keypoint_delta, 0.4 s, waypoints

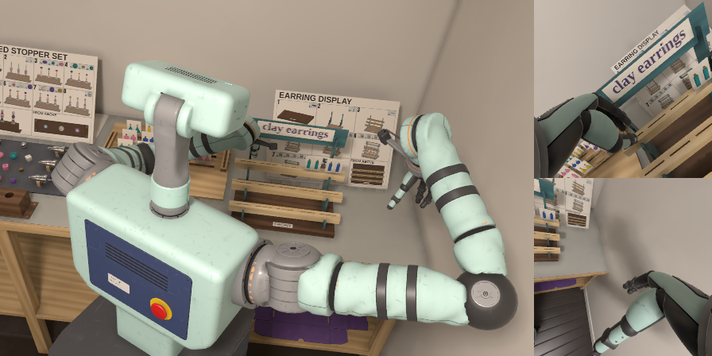R 368 667 732, -23 96 -13, 83 27 50, 81, tips 13 -10 103, 18 89 104, 3 90 105. L 65 859 1112, 17 97 17, -5 18 -98, 14, tips 13 -26 104, 18 -53 105, 4 -53 106. Base. Camera 1089, 7 65 76, 99 -11 0

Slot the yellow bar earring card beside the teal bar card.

R499500500 L385515582487502498487506489t500500500 B500500500
